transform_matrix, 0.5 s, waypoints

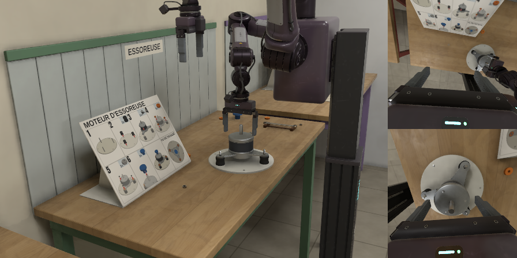R 275 34 129, 0 2 -100, 100 -9 0, 110. L 342 296 452, 0 0 -100, 0 -100 0, 110. Base. Camera -227 1443 619, 42 -85 -31, -90 -44 -3
right matrix: 0.086 0.996 0.002 0.275 0.996 -0.086 0.019 0.034 0.019 0.001 -1.000 0.129; gripper: 0.110
left matrix: 1.000 0.000 -0.003 0.342 0.000 -1.000 0.000 0.296 -0.003 0.000 -1.000 0.452; gripper: 0.110
base: 0.000 0.000 0.000

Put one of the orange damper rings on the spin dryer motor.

right matrix: 0.135 0.991 0.018 0.321 0.983 -0.136 0.120 0.112 0.122 0.002 -0.993 0.127; gripper: 0.052
left matrix: 1.000 0.000 -0.003 0.343 0.000 -1.000 0.000 0.297 -0.003 0.000 -1.000 0.452
